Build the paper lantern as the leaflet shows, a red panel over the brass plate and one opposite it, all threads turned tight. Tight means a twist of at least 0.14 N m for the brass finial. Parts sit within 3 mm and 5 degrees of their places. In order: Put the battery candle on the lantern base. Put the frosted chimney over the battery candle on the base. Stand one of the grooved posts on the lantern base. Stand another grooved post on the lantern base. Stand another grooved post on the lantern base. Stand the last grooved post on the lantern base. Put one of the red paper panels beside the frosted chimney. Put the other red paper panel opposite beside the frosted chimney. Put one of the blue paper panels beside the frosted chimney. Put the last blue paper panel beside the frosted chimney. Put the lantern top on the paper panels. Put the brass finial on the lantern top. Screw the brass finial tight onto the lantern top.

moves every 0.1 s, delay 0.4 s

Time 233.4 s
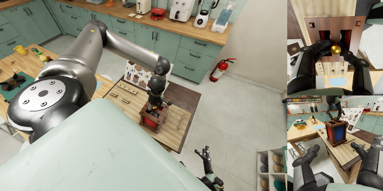C555 R558663265451516586587501550085t500448645i523600631m500550647r477600631e615590159 L518657338501600500440500420025t500523645i523480646m500480646r477397629e455558364 E542555

Li500504500
Li500504500
L500499499500504500500i500504500
L501499500500523500500i500505500
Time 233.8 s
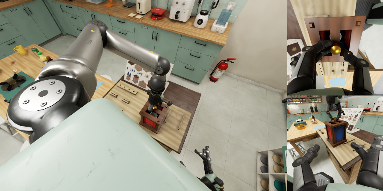C555 R558663265451516586587501550085t500448645i523600631m500550647r477600631e615590159 L518657338501600500440500420025t500523645i523484646m500480646r477397629e455558364 E542555

L501499501500544500500i500505500
L502499501500554500500i500505500e505493501
L502500500500556499500t500497499i500501499m500502499
L502500499500555499500t500493498i500504497m500506498r500504504
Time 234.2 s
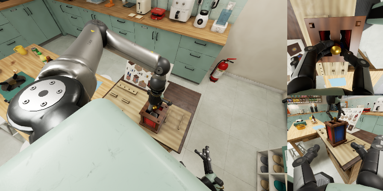C555 R558663265451516586587501550085t500448645i523600631m500550647r477600631e615590159 L518657338500600500438500421026t500524645i523488647m500480646r477397629e455558364 E542555

L502500499500555500500t500488496i500507496m500509497r500506505e506494501
L502499498501555500500t500488496i500509496r500506505
L502499498501555500500i500507497m500509497r500506505
L502499497500555500500i500506498r500506505e507494500
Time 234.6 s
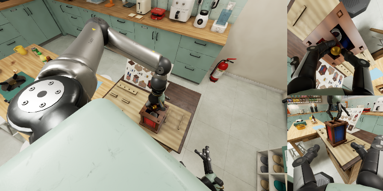C555 R558663266451516586587501550085t500448645i523600631m500550647r477600631e615590159 L519657339501600500401501484026t500524645i523492647m500480646r477397629e457556364 E542555

L501499496500555500500m500510497r500507505
L500499496500555500500r500507505
L499499496500555500500t500489497e505493501
L499499496500556499500r500505503e506491500
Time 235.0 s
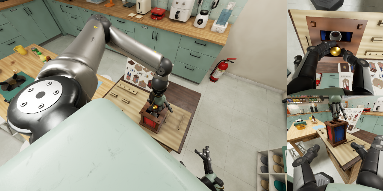C555 R558662265451516586587501550085t500448645i523600631m500550647r477600631e615590159 L521657338501600500422500563022t500521644i523494645m500481646r477403634e459554364 E542555

L498499496500556500500
L498499496500555500500
L497499497500555500500t500489496r500502501
L496499498500555499500r500502501e503493499
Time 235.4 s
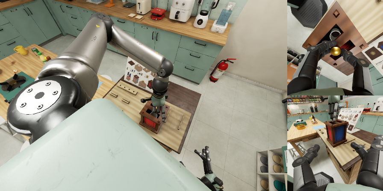C555 R558663265451516586587501550085t500448645i523600631m500550647r477600631e615591159 L521657337500600500493500600022t500521644i523494645m500482646r477411640e462552364 E542555

L496499498500557499500e501490500
L495499499501556500500i500505498r500502501
L496500499501555500500
L496499500500556500500e496504500
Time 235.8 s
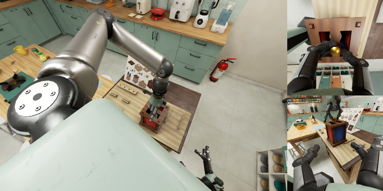C555 R558663265451516586587501550085t500448645i523600631m500550647r477600631e615590159 L520657335500600499569500572022t500521644i523494645m500482646r477415642e463549364 E542555

L496499501500555500500r500502501
L496499501500555499500
L497499502500555499500
L497499502500556500500e497503500
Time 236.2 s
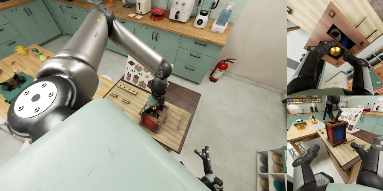C555 R558663265451516586587501550085t500448645i523600631m500550647r477600631e615591160 L519658335500600500600500495022t500521644i523494645m500481646r477417643e464547364 E542555

L498499503500555500500
L499499503500556500500
L499499502500551500500
L499499501500532500500
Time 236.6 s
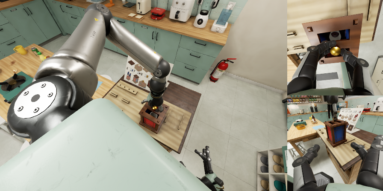C555 R558662265451516586587501550085t500448645i523600631m500550647r477600631e615590159 L518657336501600500564499423022t500521644i523494646m500481646r477418644e461546364 E542555

hold
L499499500500502499500
hold
L499499499500500500500
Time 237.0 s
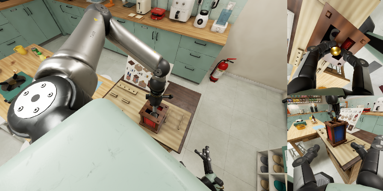C555 R558663265451516586587501550085t500448645i523600631m500550647r477600631e615590159 L518657337500600500488500401022t500521644i523494646m500481646r477418644e461546364 E542555

hold
hold
Lt500492497i500503499m500508498r500501500
Lt500497499i500501499m500503499
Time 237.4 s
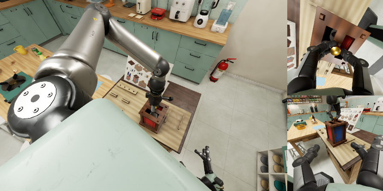C555 R558663265451516586587501550085t500448645i523600631m500550647r477600631e615590159 L518657338501600500477500403022t500521644i523494646m500481646r477418644e460546364 E542555

Lt500501500i500499500m500499500r500499500
L499499500500496500500r500499500
L499499498500477500500t500501500i500499500m500499500
L498499497500456500500t500501500i500499500m500499500
L498500496500447500500t500503500i500496500m500497500e500506500
L499500496500445500500t500506500i500490500m500494500r500493496e501504500
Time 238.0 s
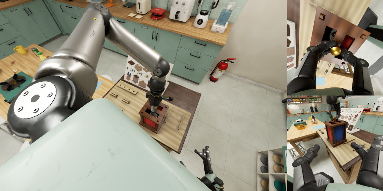C555 R558663265451516586587501550085t500448645i523600631m500550647r477600631e615590159 L518657337501600500477500403024t500522644i523493646m500481646r477419644e461546364 E542555

L500499496500444500500i500485500r500489493e502506500
Re500500500 L501499497500444500500t500503500i500481500m500497500r500488492e501506500
L502500497500444500500i500489501m500501500r500489492
L502500498500444500500t500499500i500496501r500489492
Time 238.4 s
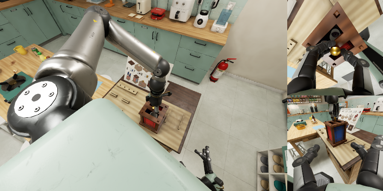C555 R558663265451516586587501550085t500448645i523600631m500550647r477600631e615590159 L518657337501600500531500405027t500523645i523492646m500478646r477418644e460548364 E542555

L503499499500445500500t500498500r500492493
Re500500500 L503499499500444500500r500494495e501504500
L502500499500445500500
L502499500500445500500
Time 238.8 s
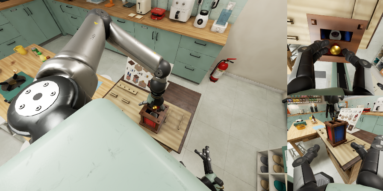C555 R558663266451516586587501550085t500448645i523600631m500550647r477600631e615590159 L518657336501600500592500460036t500528645i523475646m500474646r477406636e460550364 E542555

L502499501500445500500e501504500
L501500502500444500500
L501500502500445500500
L501499502500445500500
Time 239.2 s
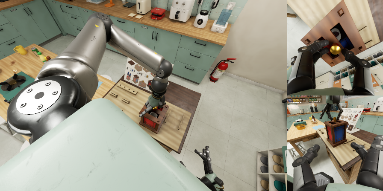C555 R558663265451516586587501550085t500448645i523600631m500550647r477600631e615590159 L520657335501600500591500541033t500526645i523475647m500476646r477398629e461553364 E542555

L500499503500444500500e497505500
L499499503500445500500
L498500502500444500500e497503500
L498500502500444500500
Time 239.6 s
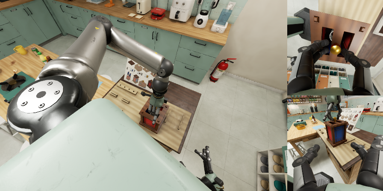C555 R558663265451516586587501550085t500448645i523600631m500550647r477600631e615590159 L521657336501600500531500595033t500526645i523475647m500476646r477397629e460556364 E542555

L497499502500446500500e500496500
L496499502500445500500e500494500
L497499501500445500500e498500500
L496500500500444500500
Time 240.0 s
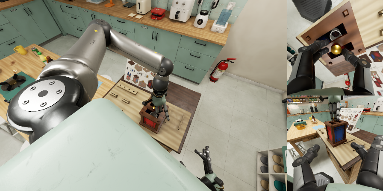C555 R558663265451516586587501550085t500448645i523600631m500550647r477600631e615590159 L521657337501600500449501586033t500526645i523475647m500476646r477397629e459558364 E542555

L496500500500445500500
L496499500500445500500e495502500
L496499499500444500500e496501500
L496499498500449500500e498505499
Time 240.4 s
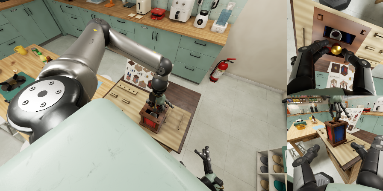C555 R558663266451516586587501550085t500448645i523600631m500550647r477600631e615591159 L520657339500600500402500520033t500526645i523475647m500476646r477397629e458557364 E542555

L497500498500469500500e497503500
L499499499500489499500
hold
L499500499500500500500
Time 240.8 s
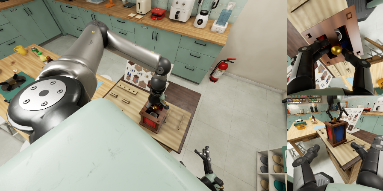C555 R558663265451516586587501550085t500448645i523600631m500550647r477600631e615590159 L519657339500600500420500440033t500526645i523475647m500476646r477397629e456559364 E542555

hold
Lt500499500i500502500m500501500
Lt500496500i500505500m500504500
hold
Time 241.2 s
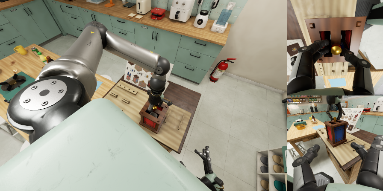C555 R558663266451516586587501550085t500448645i523600631m500550647r477600631e615590159 L518657338501600500440500420033t500526645i523475647m500476646r477397629e455560364 E542555

Lt500496500i500505500m500504500
Lt500501500i500505500m500504500
Li500505500m500504500
Li500505500m500504500
Li500505500m500505500
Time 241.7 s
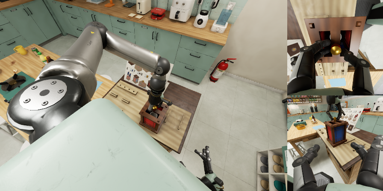C555 R558663266451516586587501550085t500448645i523600631m500550647r477600631e615590159 L518657338501600500440500420027t500524645i523479647m500479646r477397629e455560364 E542555

Li500505500m500499500
Li500505500m500499500
L499499499i500505500
Li500505500
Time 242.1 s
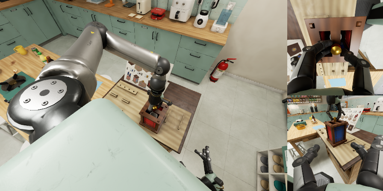C555 R558663265451516586587501550085t500448645i523600631m500550647r477600631e615590159 L518657338501600500440500420025t500525645i523485647m500482647r477397629e455560364 E542555

L500499499500504500500i500505500
L501499500500523500500i500501500m500501500
L501500501500544500500t500496499i500503498m500504499r500502502
L502500501501554500500t500493498i500505497m500506498r500506505
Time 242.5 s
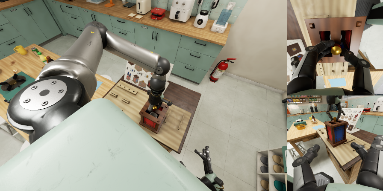C555 R558663265451516586587501550085t500448645i523600631m500550647r477600631e615590159 L518657338501600500440500420026t500525645i523490647m500481647r477397629e455560364 E542555

L502499500501556500500t500491498i500506497m500507498e507494501
L502499499500556500500t500490497i500506497m500507497r500506505
L502499499500555500500t500490497m500508497r500506505
L502499498500555500500t500489496i500506497m500510496r500506505e505494501
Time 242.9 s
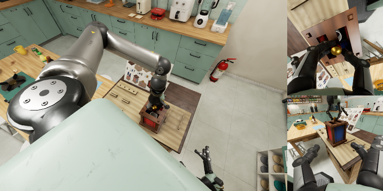C555 R558663265451516586587501550085t500448645i523600631m500550647r477600631e615590159 L519657339500600499411500454024t500525645i523492646m500483647r477398630e455559364 E542555

L502499497500555500500m500510497r500507505
L502499497500556500500i500506498e506492501
L501499497500556500500
L500499496500556500500t500489497r500503502
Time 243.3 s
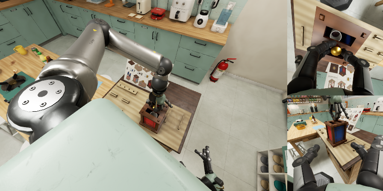C555 R558662265451516586587501550085t500448645i523600631m500550647r477600631e615590159 L520657338500600500406500535022t500523644i523494645m500483646r477405636e458557364 E542555

L499499496500555499500e503494500
Re500501500 L499499497500554499500e504493500
L498499497500555500500
L498500496500556500500
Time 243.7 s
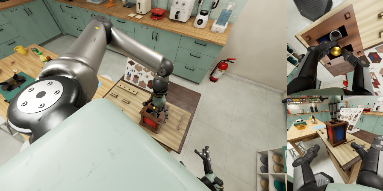C555 R558663265451516586587501550085t500448645i523600631m500550647r477600631e615590159 L521657337500600500464500593022t500523644i523495645m500483646r477411640e460555364 E542555

L497500496501556500500m500511496e505493500
Re500501500 L496499497501556500500e503492500
L496499498500556500500e502492500
L496500499500555500500
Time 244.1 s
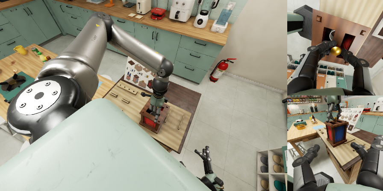C555 R558663265451516586587501550085t500448645i523600631m500550647r477600631e615590159 L521657336501600499544500590022t500522644i523495646m500483646r477413641e462552364 E542555

L496499500500556499500
L495499500500556499500
L495500501500556500500e500492500
L496499501500557500500e503493499
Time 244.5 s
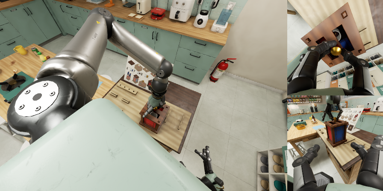C555 R558663266451516586587501550085t500448645i523600631m500550647r477600631e615590159 L520657335500600500596500527022t500522644i523495646m500483646r477413641e463549364 E542555

L498499501500555500500e498504500
L498499502500556500500
L498500503500556499500
L499499503500555499500
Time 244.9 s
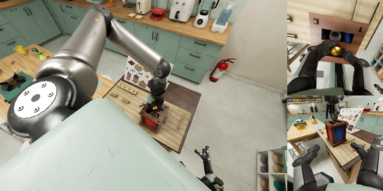C555 R558663265451516586587501550085t500448645i523600631m500550647r477600631e615590159 L518657336501600500584499446022t500522644i523495646m500483646r477413641e462547364 E542555

L499499502501552500500e503492500
L499499501501532500500t500489496i500505498
L500499500500511500500
hold
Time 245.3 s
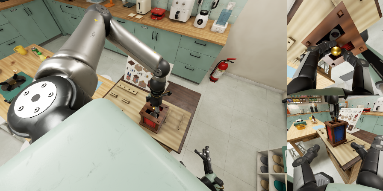C555 R558663265451516586587501550085t500448645i523600631m500550647r477600631e615590159 L518657337501600499516499401022t500522644i523495646m500483646r477413641e461547364 E542555

hold
Lt500491497i500503499m500509497
Lt500497499i500501500m500503499
Lt500501500i500499500m500499500
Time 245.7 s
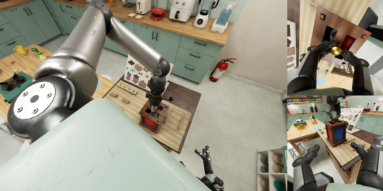C555 R558662265451516586587501550085t500448645i523600631m500550647r477600631e615590159 L518657338501600500477500403022t500522644i523495646m500483646r477413641e462545364 E542555

L499499499500496500500
L498499498500477500500t500501500i500499500m500499500
L498500497500456500500t500501500i500499500
L499500496500447500500t500503500i500496500m500498500e500506500
L499499496500445500500t500507500i500490500m500494500r500495497e501505500
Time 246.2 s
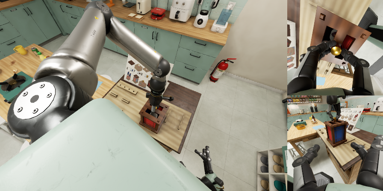C555 R558662265451516586587501550085t500448645i523600631m500550647r477600631e615590159 L518657338501600500478500402024t500524645i523494646m500482647r477413641e462545364 E542555

L500499496500444500500i500485500r500492494e500507500
L501499497500445500500t500504500i500482500m500496500r500489492e500506501
L501500497500445500500t500500501i500489501m500499500r500490492
L503499498500444499500t500498500i500495501r500492493
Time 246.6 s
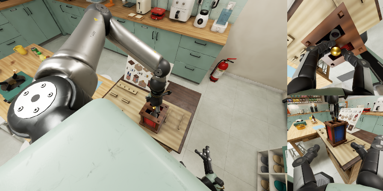C555 R558662265451516586587501550085t500448645i523600631m500550647r477600631e615590159 L518656336501600500541500409028t500525645i523492646m500480647r477413641e461546364 E542555

Re501502501 L502501498500444500500t500497500r500495496e501507500
L502499500500444500500t500497500i500501500
L503499500500444500500r500497498
L502499500500443500500r500496496e502504500
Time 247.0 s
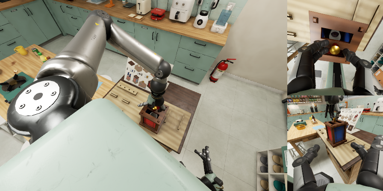C555 R558664266451516586587501550085t500448645i523600631m500550647r477600631e615591159 L519658335501600500595499469037t500530645i523475646m500475647r477402633e461551364 E542555

L502499501500445500500r500498498
L501500501500445500500r500498498
L501500502500445500500
L500500503500445500500e499504500
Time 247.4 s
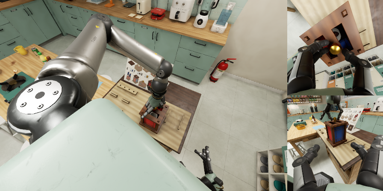C555 R558663265451516586587501550085t500448645i523600631m500550647r477600631e615591159 L520658335501600500586499551034t500527645i523475647m500475647r477400631e461553364 E542555

L500499503499445500500
L499499502499445500500
L498499502500444500500
L498499503500444500500e496502500
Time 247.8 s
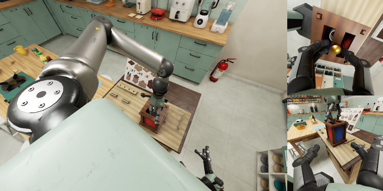C555 R558663265451516586587501550085t500448645i523600631m500550647r477600631e615590159 L521657336501600500520500598034t500527645i523475647m500475647r477398629e461555364 E542555

L497500502500444500500
L497500502500445500500e499498500
L496500501500444500500e500496500
L496499501500444500500e498498500
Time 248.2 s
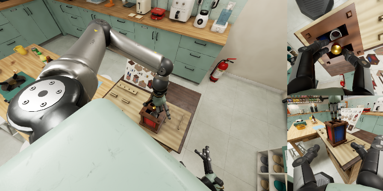C555 R558662265451516586587501550085t500448645i523600631m500550647r477600631e615590159 L521657338501600500440501580034t500526645i523475647m500475647r477398629e459558364 E542555

L495499499500444500500e495503500
L496499499500445500500e495505500
L496499498500445500500e498506499
L496499498500448500500e498505499
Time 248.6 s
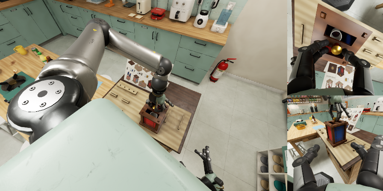C555 R558663265451516586587501550085t500448645i523600631m500550647r477600631e615590159 L520657339501600500400501510034t500526645i523475647m500475647r477398629e458557364 E542555

L498500498500467500500e498503500
L499500499500489500500
hold
hold
